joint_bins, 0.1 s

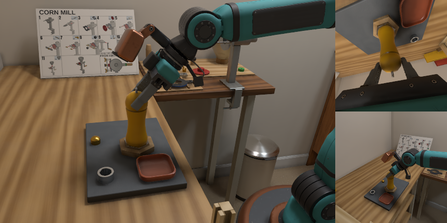R joints -2 -12 110 1 41 -1, 679 28 161, 64 3 -76, -5 100 0, 54. Camera 697 670 454, -13 -88 -45, -99 13 4

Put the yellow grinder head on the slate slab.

128 128 128 128 128 128 104
